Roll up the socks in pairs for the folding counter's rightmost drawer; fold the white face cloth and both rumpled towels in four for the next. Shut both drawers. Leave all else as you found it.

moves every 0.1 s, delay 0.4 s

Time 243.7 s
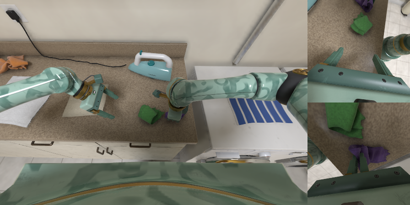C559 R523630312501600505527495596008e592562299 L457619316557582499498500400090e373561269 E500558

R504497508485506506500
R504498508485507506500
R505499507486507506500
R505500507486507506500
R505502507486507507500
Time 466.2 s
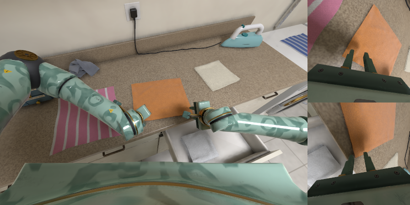C559 R548635319490583556486444581029e620572267 L484631315505582557580463546030e420555307 E500558

R499496504497500499503 L499496503497484490503
R499496504 L498496504497484490500
R499496504498500500500 L498496503497484490500
R499496504497500500500 L499496503497484490500
R499496504497500499500 L499496503497484490500
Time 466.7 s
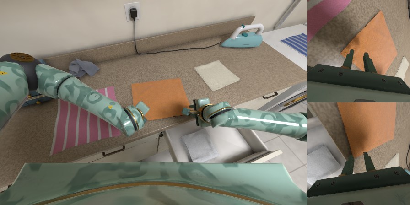C559 R547634321491585552486447584032e619572269 L484629316504584554562455565033e417556306 E500558

R499496505497500499500 L498496503497484490500
R499496505497500499500 L498496503497484490500
R499496505497500500500 L499497503497483490500
R499496504498500500500 L499497504496483491500
R499497504498500500500 L499497503496483492500
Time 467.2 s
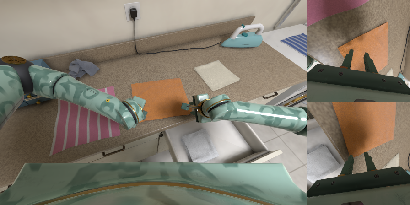C559 R547632323492587548485451586032e618570272 L483627318504586550531451581033e413557304 E500558

R499497504497500499500 L498497503497483492500
R499497504497500499500 L498497503497483491500
R499496504497500499500 L498497504497483491500
R499496504498500500500 L499497503497483492500e496504497
R499497504498500500503 L499497503497483492503
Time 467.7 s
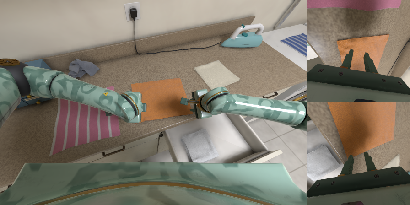C559 R546630326492589544485455588032e616569275 L482626320503589546497454589033e411558303 E500558

R499497504497500500500 L499497503497483492500
R499497504497500499500 L499498503497483492500
R499497505497500499500 L499498503497483492500
R499498505 L498498504497483493500
R499498504498500500500 L498498503497482493500
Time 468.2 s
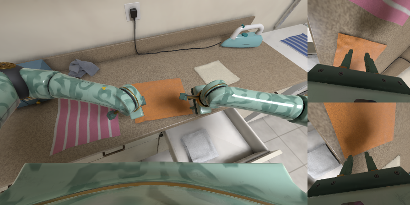C559 R546629328493592540485460590035e615568278 L481625322503591541463463585036e409559302 E500558

R499498504497500500500 L499499503497482493500
R499498504497500499500 L499499503497482493500
R499499504497500499500 L499499503496482494500
R499499504 L499499503496482494500
R499498504498500500500 L499498503497483493503
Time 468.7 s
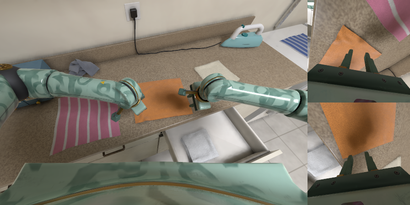C559 R546628331494593535484464592035e613567280 L481624324503593537433474570036e408560301 E500558

R499498504497500500500 L498499503497483493500
R499499504497500499500 L498499503497482494500
R499499505497500499500 L499499503497482495500
R500500504497500500503 L499500503497482495500
R499499504498500500500 L499500504497482495500
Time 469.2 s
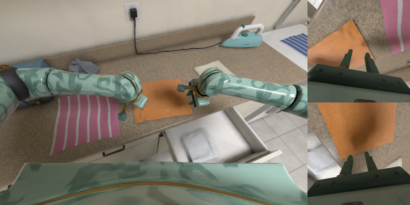C559 R545627333494595531484469594035e611566283 L480624325503595531412487546039e407560301 E500558

R499500504498500499500 L499500503497481495500
R499500504497499499500 L499500503497481495500
R499500504497500500500 L498501503497482495500
R499500504498500500500 L499501503497482495500
R499500504498500499500 L499500503497482496500
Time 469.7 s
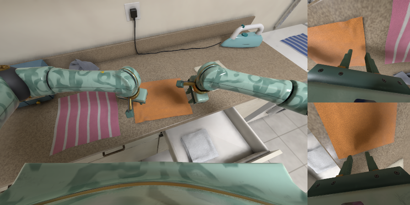C559 R545627335496596526484474595038e609565286 L480624327502596527401498514039e408560301 E500558

R499500504497500499500 L499500503497481496500
R499500505497500500500 L499501503497481496500
R499500505497500500500 L499502503497481496500
R499501504 L498501503497482496500
R499501503498500499500 L498501503497482497500
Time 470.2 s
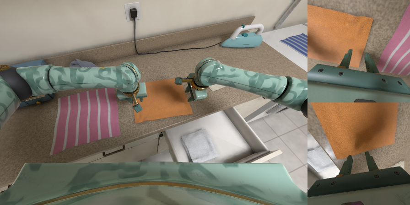C559 R544628338496598521483479596038e607565288 L479624329501598522402506480039e408560301 E500558

R499501504497500499503 L498502503497481497503
R499500505497500499500 L499502503498481497500
R499501504497500500500 L499503503497481497500
R499501504498500500500 L499502503497481498500
R499500504498500500500 L499502503497481498500
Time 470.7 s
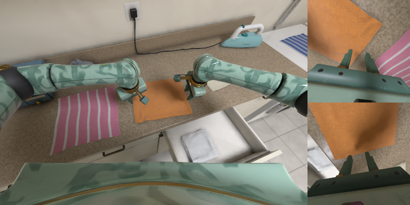C559 R544628340497599516483484597041e604564290 L478625331501599517415509448042e409560301 E500558

R499500504498500499500 L499502503497482497500
R499501504497500499500 L498502503498482497500
R499502504497500499500 L498502503498481498500
R499501504498500500500 L499503503497481499500
R499501504498500500500 L500503503497481499500
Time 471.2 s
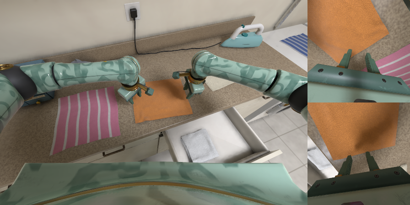C559 R543629343498599512483488598041e601564293 L478627333501599511438509422042e410561302 E500558

R500501505497500500500 L499503503498481499500
R499501504497500499500 L498503503498481499500
R498501504498500499503 L498503503497481499503
R499501504498500499500 L499503503497481499500
R500501504497500500500 L499503503498481499500
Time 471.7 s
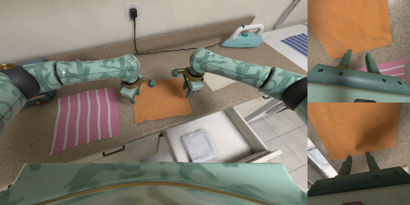C559 R543630345498600506483494598041e598564295 L477628334500600507469507405042e411561302 E500558

R499501504 L499502503498482499500
R499501504498500500500 L499502503498484499500
R499501503498500499500 L499502502498487499500
L499501501499491500500
R500500500 L500500500499495500500
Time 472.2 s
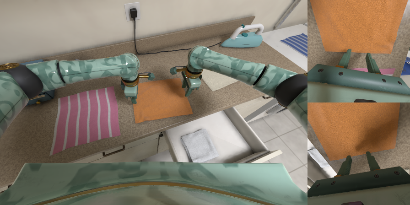C559 R542630347499600502483498599044e594564297 L476630336500600502503502400045e413560303 E500558

hold
hold
hold
R500502500 L499503499
R500506500 L500506499
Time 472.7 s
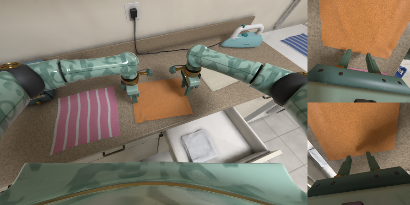C559 R542631348500600500483500599044e592564298 L476631337500600500518500402045e414560303 E500558

R500510499 L500510499
R500513499 L501512498501501500500
R500514499 L501514498
R500513500 L501514498
R501511500 L500511499
R500507500 L500508499
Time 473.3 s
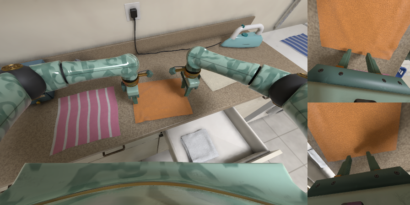C559 R542634348500600500483500599044e592566297 L476634337500600500518500402045e414563303 E500558

R500504499
R500501499
hold
hold
L500501499
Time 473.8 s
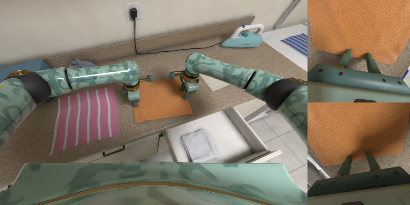C559 R542640348500600500483500599044e590569297 L476640336500600500517500401045e415566302 E500558

R500501500
R500502500 L500502500
hold
R500502499500500500490 L500501500500500500490
R500502499500500500490 L500502500500500500490
hold
R501502500500500500504 L500502500500500500504
R500502500500500500496 L500502500500500500496
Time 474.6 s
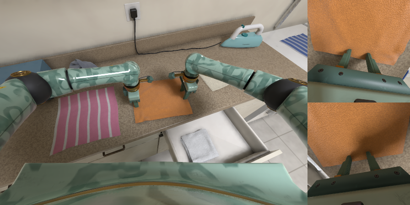C559 R542640349500600500483500599044e590569297 L477640336500600501517501401045e416566302 E500558

hold
hold
hold
R500503500500500500492 L500502499500500500492
hold
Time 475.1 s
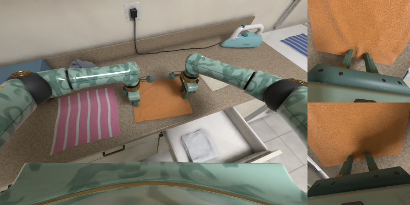C559 R542640348500600500483500599031e590569297 L477640336500600500517500401031e416566302 E500558

R501502499 L500503500500500500503
hold
R500502500499500500494 L499502500500500500490
R500502500 L499502499500500500490
hold
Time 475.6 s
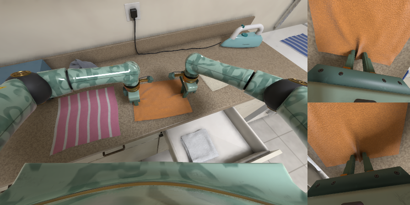C559 R542640348500600500483500599023e590569297 L477640336500600501517501401026e416566302 E500558

L500502500500500500503
R501502500500500500493 L500503500500500500495
hold
L500502500499500501494
hold
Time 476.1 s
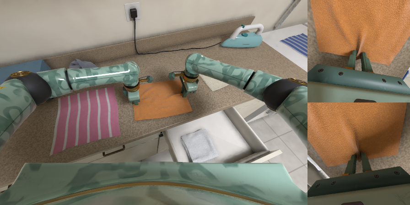C559 R542640348500600500483500599017e590569297 L477640336501600501517501401017e415566302 E500558

R500503500500500500496 L499503500500500500495
L499502499
R500502499500500499503 L499502499
hold
R500502499500500500495
